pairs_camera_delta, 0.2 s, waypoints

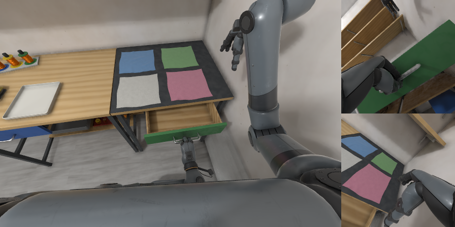R 226 -217 493, 0 54 84, -5 -84 54, 96, tips 17 -13 122, 29 106 123, 6 107 125, -18 107 121. L 86 150 712, -12 -27 96, 14 95 28, 0, tips 17 -41 122, 24 -52 124, 6 -49 123, -13 -42 56. Base. Head -3 57. Camera 1390, 0 -54 -84

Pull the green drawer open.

R: position x=+0 y=+1 z=-1 rotation rx=+0.1 ry=+0.0 rz=+0.0 | L: position x=+2 y=+10 z=-9 rotation rx=-0.8 ry=+0.1 rz=+0.4 thumb thumb_x=+4 thumb_y=-27 thumb_z=-13 index index_x=-1 index_y=+11 index_z=-5 middle middle_x=+0 middle_y=+10 middle_z=-6 ring ring_x=+0 ring_y=+0 ring_z=+1
